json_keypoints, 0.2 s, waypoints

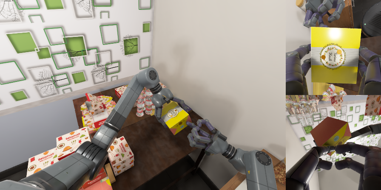R 608 -90 311, 41 90 17, -91 39 11, 0, tips -1 -3 178, 22 14 130, -22 13 130, -22 -13 130. L 661 -12 302, -7 -59 -81, -59 68 -44, 112, tips 22 70 176, 22 -62 176, -22 -62 177, -22 68 176. Camera 134 23 821, 77 21 -60, 26 -97 0
{"right": {"points": [559.6, -197.9, 291.5, 617.6, -94.0, 310.3, 599.3, -86.2, 312.6], "thumb": [-1.0, -3.5, 177.5], "index": [22.1, 13.6, 130.3], "middle": [-22.1, 13.4, 129.9], "ring": [-22.1, -13.3, 129.8]}, "left": {"points": [669.2, 58.2, 399.2, 622.3, 32.5, 273.0, 700.1, -57.0, 331.8], "thumb": [21.8, 69.9, 176.4], "index": [22.1, -61.7, 176.2], "middle": [-22.1, -62.1, 176.7], "ring": [-22.1, 68.3, 175.8]}}

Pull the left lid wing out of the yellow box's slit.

{"right": {"points": [557.4, -192.8, 290.6, 613.9, -88.2, 309.0, 595.6, -80.6, 311.3], "thumb": [2.1, 1.5, 176.5], "index": [22.1, 14.4, 130.9], "middle": [-22.1, 13.4, 129.4], "ring": [-22.1, -13.3, 129.4]}, "left": {"points": [667.8, 52.5, 400.6, 625.6, 20.3, 278.0, 696.0, -57.5, 330.3], "thumb": [22.1, 54.5, 178.1], "index": [23.1, -39.8, 176.2], "middle": [-21.1, -39.3, 176.5], "ring": [-21.1, 36.7, 175.9]}}
